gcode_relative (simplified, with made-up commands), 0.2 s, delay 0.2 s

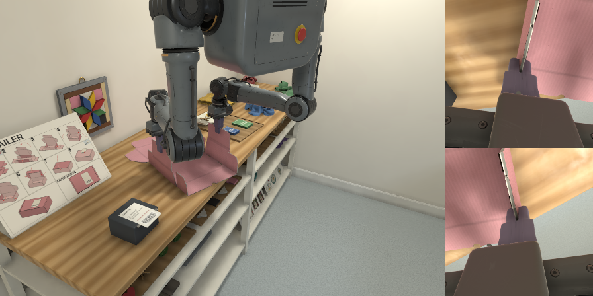R 356 -161 992, 1 -1 -100, -1 -100 1, 2. L 357 139 992, 0 2 -100, -1 -100 -2, 2. Base. Camera -616 671 1586, 66 -58 -47, -65 -76 3

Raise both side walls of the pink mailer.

T1 G91 G1 X0.3 Y-18.0 Z-5.5 A0.0 B0.0 C0.0 S0.4
T2 G91 G1 X0.4 Y17.2 Z-4.3 A0.0 B0.0 C0.0 S0.3
